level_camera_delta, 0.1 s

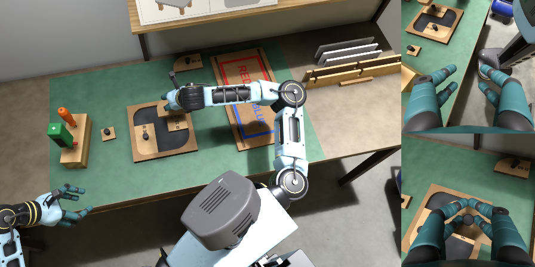R -106 962 600, -36 79 50, 85 6 53, 0, tips 19 -6 130, 19 7 130, -19 17 131, -19 -17 131. L -352 913 209, 55 76 34, 51 1 -86, 40, tips 19 28 131, 19 -28 131, -19 -28 131, -19 28 131. Base. Camera 1884, 0 90 43, 100 0 0

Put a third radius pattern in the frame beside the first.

R435509497500503501500t500502499i500497498m500495498r500505498 L500500500500500500500i500500500m500499500r500500500 B500500500
